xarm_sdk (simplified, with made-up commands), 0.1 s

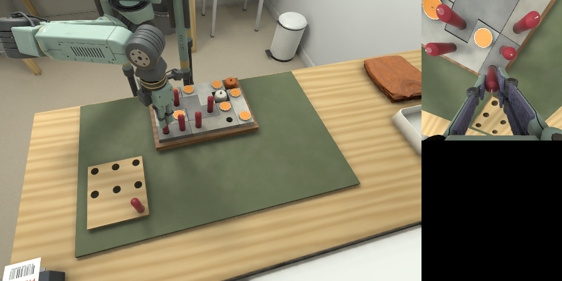R 583 137 128, 0 0 -100, 69 72 0, 19. Base. Camera 1011 282 701, -53 0 -85, -4 100 3
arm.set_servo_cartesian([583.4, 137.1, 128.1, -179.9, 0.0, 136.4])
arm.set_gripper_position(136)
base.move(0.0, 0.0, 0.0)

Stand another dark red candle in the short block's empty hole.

arm.set_servo_cartesian([584.4, 137.0, 123.1, -179.9, -0.1, 136.4])
arm.set_gripper_position(110)
base.move(-0.1, 0.2, 0.0)
